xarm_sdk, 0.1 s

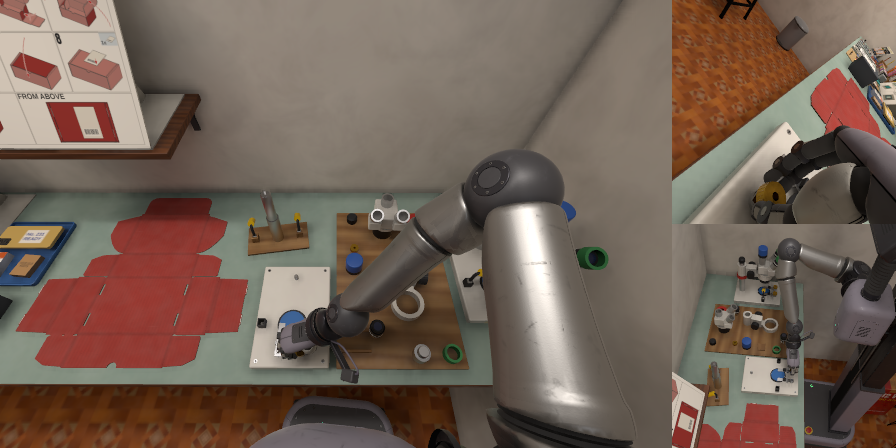R 249 93 48, -1 0 -100, -15 99 0, 15, tips 13 24 105, 20 50 105, 5 53 105, -8 34 52. Base. Camera 124 5 684, 59 5 -81, 8 -100 0
arm.set_servo_cartesian([248.9, 92.9, 47.6, 179.9, -0.4, -171.2])
arm.set_gripper_position(155)
arm.move_thumb(13.0, 24.4, 104.6)
arm.move_index(19.8, 50.1, 104.9)
arm.move_middle(5.0, 53.4, 105.4)
arm.move_ring(-8.1, 34.2, 51.5)
base.move(0.0, 0.0, 0.0)

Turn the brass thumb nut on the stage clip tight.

arm.set_servo_cartesian([250.4, 91.6, 48.2, 180.2, 0.1, -184.7])
arm.set_gripper_position(2)
arm.move_thumb(13.0, 29.0, 103.6)
arm.move_index(20.3, 48.6, 104.4)
arm.move_middle(5.5, 50.9, 104.4)
arm.move_ring(-8.1, 34.1, 51.3)
